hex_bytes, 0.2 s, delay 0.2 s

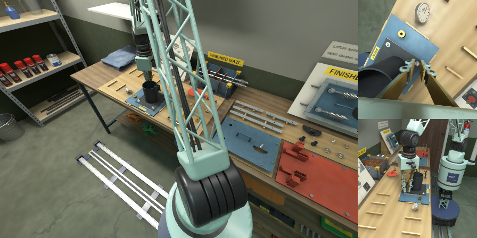R -198 621 846, 0 100 0, 13 0 99, 19. Base. Camera 678, 0 74 67, 100 0 0

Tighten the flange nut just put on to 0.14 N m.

8008008008037FD40EE4A800800800
